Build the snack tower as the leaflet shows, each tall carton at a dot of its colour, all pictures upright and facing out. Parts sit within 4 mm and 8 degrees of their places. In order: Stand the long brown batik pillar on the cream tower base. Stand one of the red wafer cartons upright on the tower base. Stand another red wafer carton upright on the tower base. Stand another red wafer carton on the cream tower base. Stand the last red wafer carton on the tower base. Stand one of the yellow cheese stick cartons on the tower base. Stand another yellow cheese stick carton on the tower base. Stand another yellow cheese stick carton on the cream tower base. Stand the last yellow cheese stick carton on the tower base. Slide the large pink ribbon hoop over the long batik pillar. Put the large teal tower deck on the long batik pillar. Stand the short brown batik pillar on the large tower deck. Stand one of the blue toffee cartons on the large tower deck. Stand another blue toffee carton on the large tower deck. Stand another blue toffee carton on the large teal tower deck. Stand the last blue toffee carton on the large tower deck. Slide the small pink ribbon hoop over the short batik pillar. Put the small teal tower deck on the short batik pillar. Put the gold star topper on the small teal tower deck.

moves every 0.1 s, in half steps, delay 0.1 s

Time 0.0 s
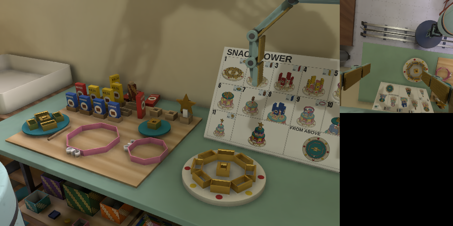C527 R563561386500600500413500549176e473401371

hold
R495500506
R489500517500502500490
R474502541
R459508565500504500491
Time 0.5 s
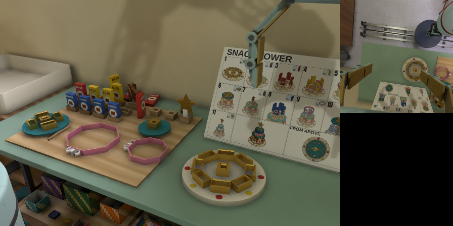C527 R561561388500600500413500550166e472401372

R446512585500504500500
R439514593500506500492
R436512597502506501500
R436514597502506501492
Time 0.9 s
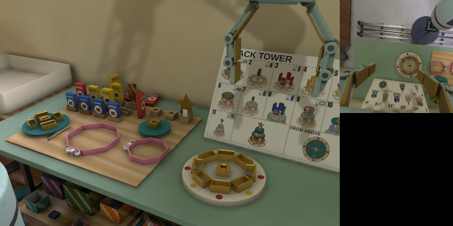C527 R550564405501600499415501553150e467399379

R436516597503504503500
R436516597503504503491
R436516597503506503500
R436516597504506501492
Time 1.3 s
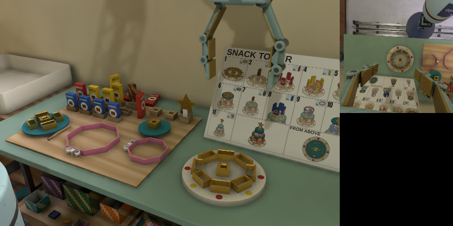C527 R537567425501600498417502556133e462399389

R437516598506506502500
R437516596505506504492
R437516596505506504500
R436516597505504504491
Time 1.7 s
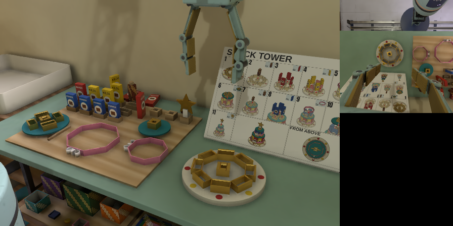C527 R524570445501600498420502560117e457399399

R436516597505504504500
R437516598503506503492
R437516598503506503500
R436516597506506502492
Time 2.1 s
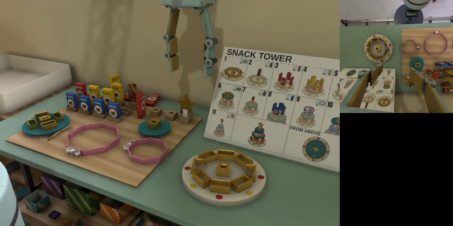C527 R511573465501600498422502563101e453401410

R437516598506506502500
R437516598505506504492
R436516600503504503500
R436518597503504503491
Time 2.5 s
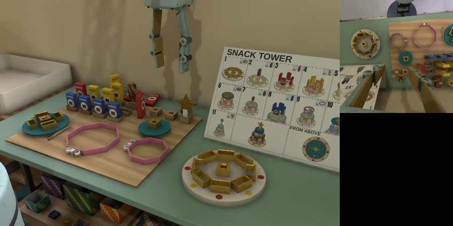C527 R498576484501600498425502566085e449404422

R436514597506506502500
R438516597506506502492
R438516597505506504500
R436516600503506503492
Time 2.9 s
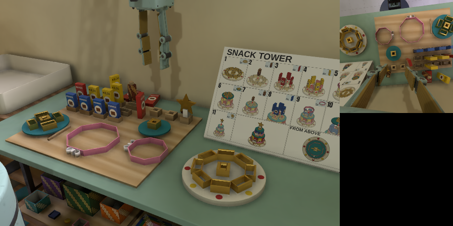C527 R485580504501600498428502569068e443409434

R437516598503506503500
R437516598504506501492
R438518597
R441522594506504502494
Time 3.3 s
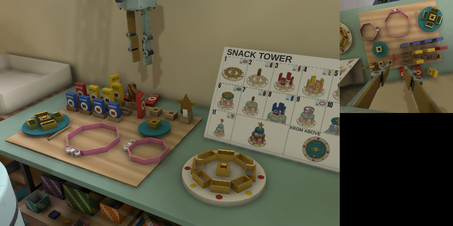C527 R472583524501600498431502572052e438415447

R443528588505504504500
R450536580503506503497
R457548568
R467560553504502501500
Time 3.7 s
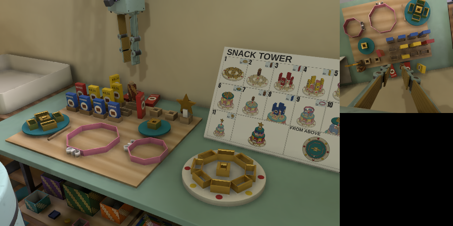C527 R461589541500600498434502575042e433423460

R480566533
R492566516
R499558504
R503540500504502501500
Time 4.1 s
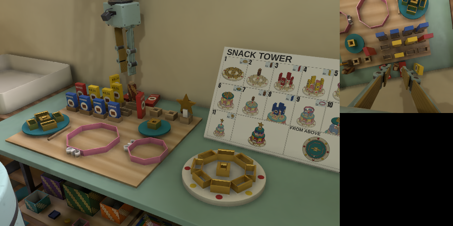C527 R457602548500600498434501575042e432432470

R501522498
R501508498
hold
hold
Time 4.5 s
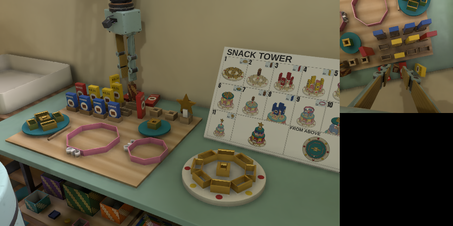C527 R457606547500600500434500576042e433434472

R502508501
R503518500
R503532500
R503542500
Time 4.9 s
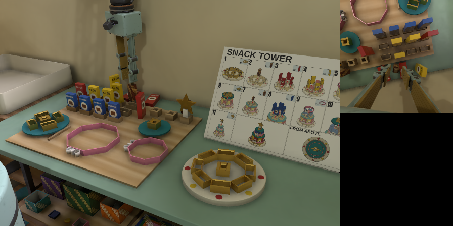C527 R458609547500600500434500576042e433435473

R500548500
R500544500500500500487
R500530500
R500518500
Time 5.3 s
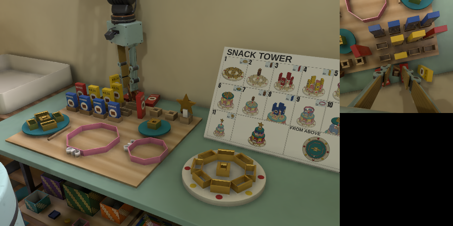C527 R458618547500600499434500575042e435440477

R500508500
hold
hold
R500500500500500500492
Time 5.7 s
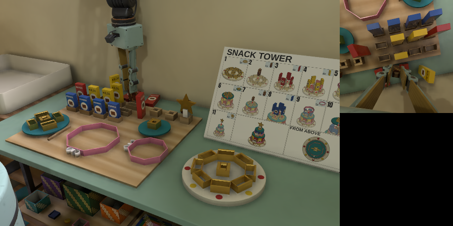C527 R458619547500600500434500576029e435442478

hold
hold
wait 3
R500486500
R500468500
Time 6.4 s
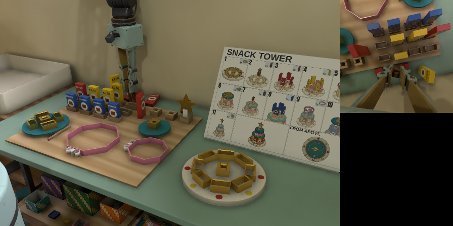C527 R458619547500600500434500576025e435442478

R500436500
R501414498
R504396493
R510394482500504500500
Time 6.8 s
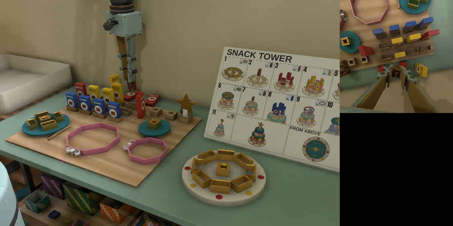C527 R458605547500600501434500575025e434435473

R527416455497510500500
R545444426497516500500
R555474408499520502500
R559490401499522502500
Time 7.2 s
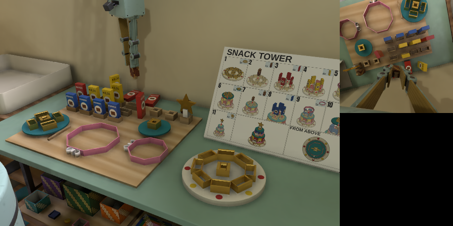C527 R464590536500600501441499581025e433422460

R559500401497522500500
R560506402494522501500
R559508401494524501500
R559508401496524499500
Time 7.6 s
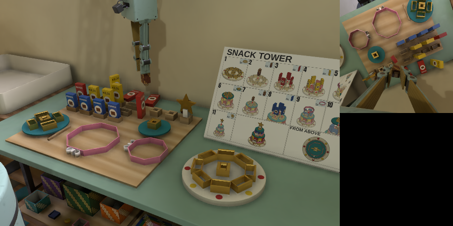C527 R476590516499600502454498589025e441416448

R559508401496522499500
R559510401496522499500
R560508399496522499500
R559508401497522497500
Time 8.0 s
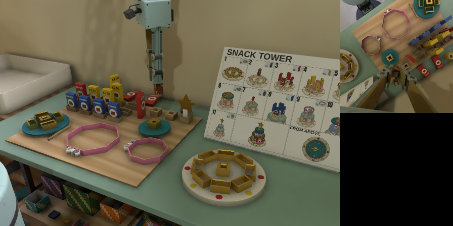C527 R488592496498600502469498595025e449412438

R559508401497522497500
R560510402494522498500
R560508399494522498500
R561510400496522499500
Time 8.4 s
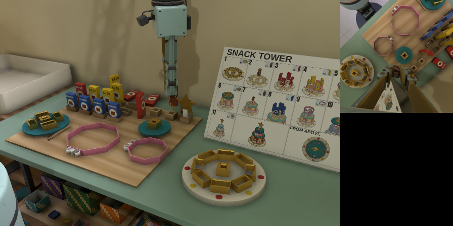C527 R500593475499600502485498599025e457410427

R559508401497522497500
R559510401496522499500
R559510401494522498500
R561510400494522498500
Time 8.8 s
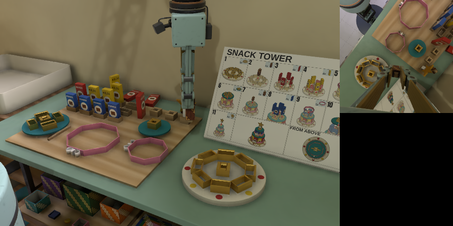C527 R512595455498600502500498600025e465409417

R558512405497522497500
R555514408497520497500
R550520414496518499500
R544526425494518498500
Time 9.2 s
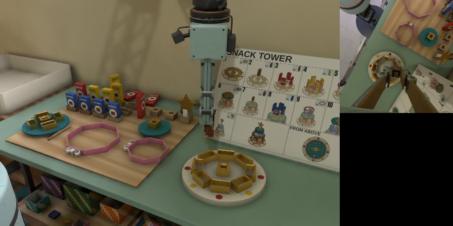C527 R523597436499600502515498599025e474410406

R537536440494514498500
R527542458497510497500
R515540476
R506530492497502497500
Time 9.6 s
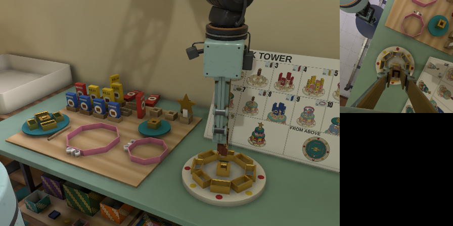C527 R530605425498600501524499597025e483414401

R501516498
hold
hold
hold
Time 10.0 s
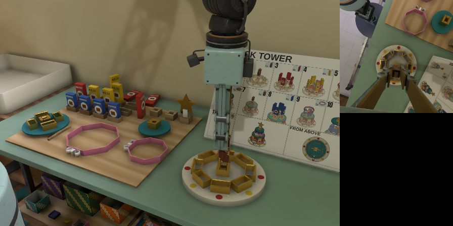C527 R531607424499600500525500597025e486416402

R500506500
R500512500
R500518500
R500520500
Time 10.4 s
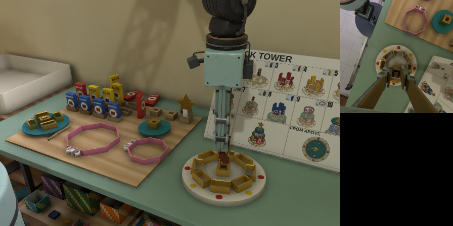C527 R531609424499600500525500597025e487417403

R500520500
R500518500
R500510500
hold
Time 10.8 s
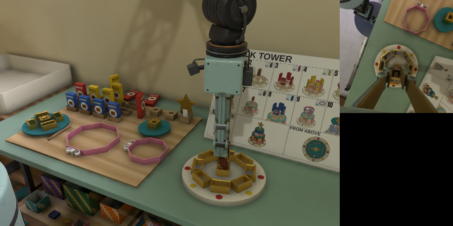C527 R531613424499600500525500597025e490419404

hold
R500502500
R500502500502500501511
hold
R500502500500500500500
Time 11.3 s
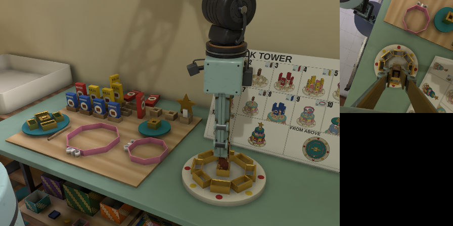C527 R530613424499600500525500597027e490419404

hold
R500496500
R500484500
R500468500
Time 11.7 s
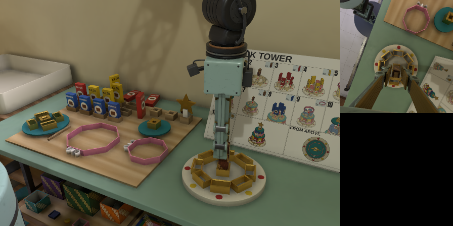C527 R530613424499600500525500597036e490420404

R499436502
R497414510500496500500
R482410537500486500500
R470430568502476501503
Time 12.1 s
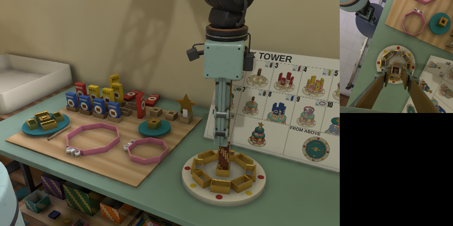C527 R530601425500600500524500597036e481412400

R459456593503466500500
R453474604503462500505
R451490610503460500500
R450500611504458501500
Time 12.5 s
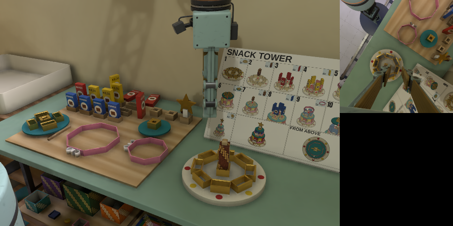C527 R523590441501600501503499600041e468406406

R448504610506458499500
R450504611507460501504
R450502611507460501500
R451502610507460501500
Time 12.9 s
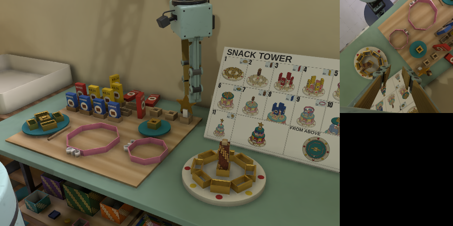C527 R513590464502600502474498597045e462408418

R450504611507460498500
R448504610507460498504
R450504611507458498500
R451504610507458498500
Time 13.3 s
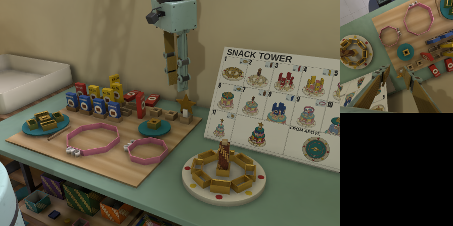C527 R503591486503600504448498586049e456411429

R450504611507460498500
R448504610507460498503
R449502609507460498500
R451504610505460497500
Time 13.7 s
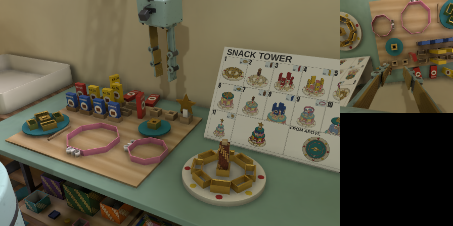C527 R493591508503600507426498567052e450414440

R452504608505460497500
R453504601505462497503
R459504591507468498500
R465504577507472498500
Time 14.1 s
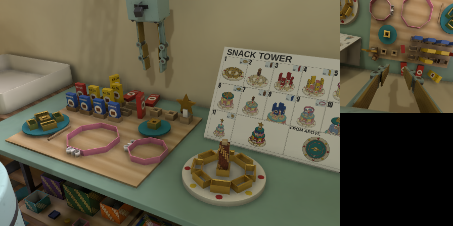C527 R483591529504600508410500544055e444420451

R476502555506480499500
R482502534503488500500
R493502518503494500500
hold
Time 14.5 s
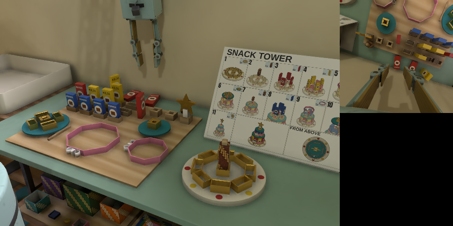C527 R478592541504599510405501531055e441423457

hold
hold
R500502500502500501500
R500508500e501506498
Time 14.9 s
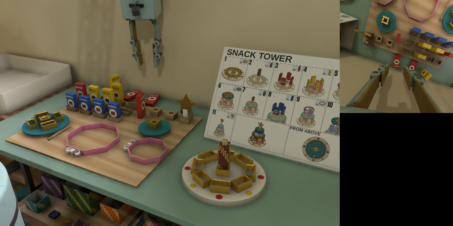C527 R478592542504599511404500530055e441423458

R500520500e501520498
R500536500e498536499
R500548500e500546500
R500556500e502550504
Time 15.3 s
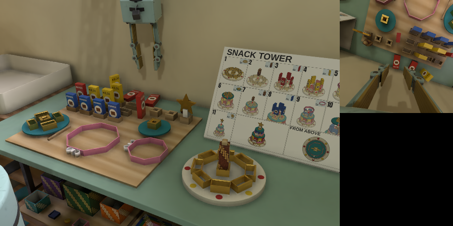C527 R478596542504599512404500530055e441427457

R500552500e502548504
R500548500e500546503
R500544500e500544500
R500544500e500544500
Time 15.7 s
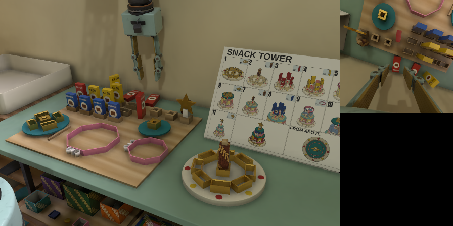C527 R478607542503599512404500530055e441437458

R500542500e498542499
R500542500e498542499
R500544500e500544500
R500544500e500544500
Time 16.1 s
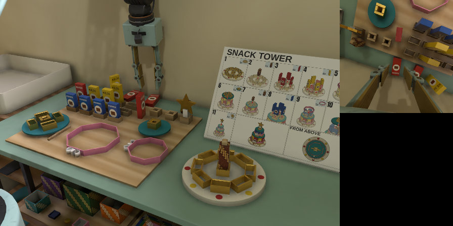C527 R478616542503599512404500530055e441446458

R500538500e498542499
R500530500e497538495
R500518500e497524495
hold
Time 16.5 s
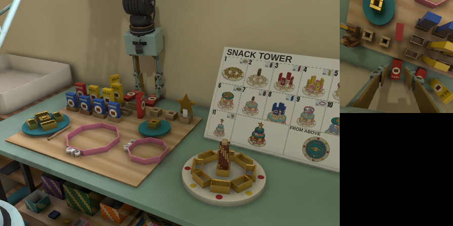C527 R478624542503599512404500530055e441454458

hold
hold
hold
hold
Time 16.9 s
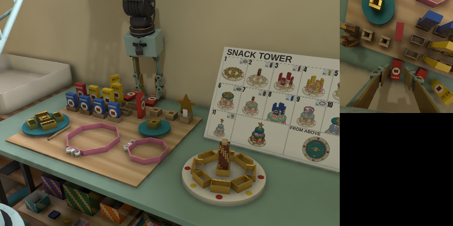C527 R478624542504599512404500530055e441456457

R499506502
R497514500
R497522500
R498526499500500500488
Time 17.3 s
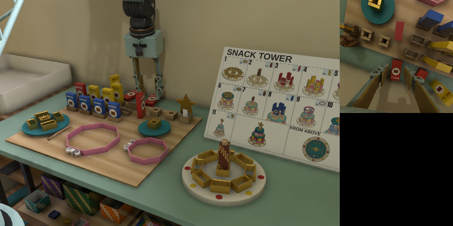C527 R477626542503599512404500530055e441456458

R500524500
R500518500
hold
hold
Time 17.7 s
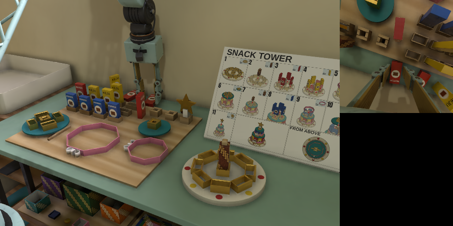C527 R477630542503599511404500530043e442458460

R500500500500500500492
hold
hold
hold
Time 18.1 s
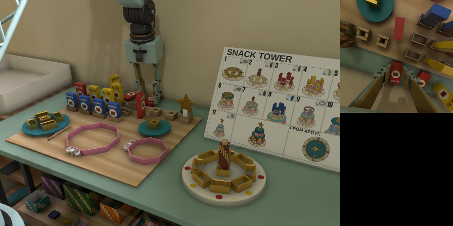C527 R477630542503599511404500530039e442458460

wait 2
R500488500
R500470500
R500438500
R500416500
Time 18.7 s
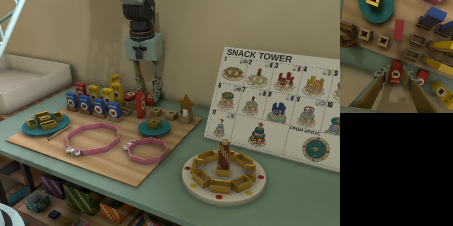C527 R477626542503599512404500530039e441457459

R500396500
R498392496500502500500
R490396487499508502500
R480406473499514502500
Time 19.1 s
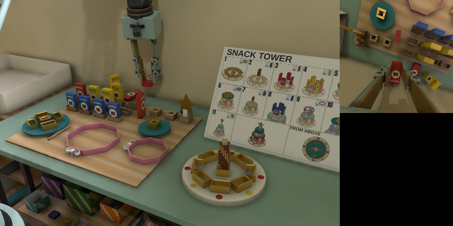C527 R477605542504599513405500531039e437448449

R468440453496524502500
R457470436496532502500
R452498429496538502500
R450506425496538502500
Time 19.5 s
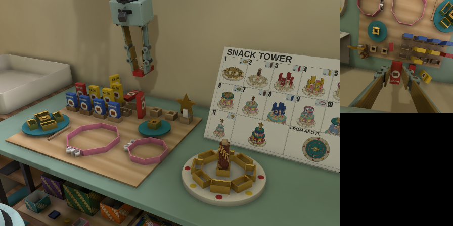C527 R470594532505599511412499548039e430439437

R452514427495538503500
R450518428495538503500
R452520429496538502500
R450522428496536502500
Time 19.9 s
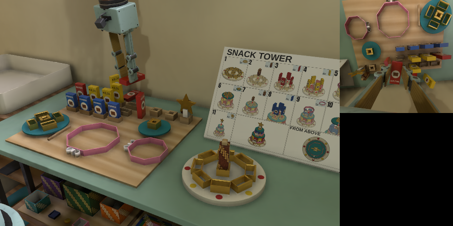C527 R460597517507599509429499570039e424433429

R450520428497536503500
R450520428496538502500
R452520427496538502500
R450520428497538500500
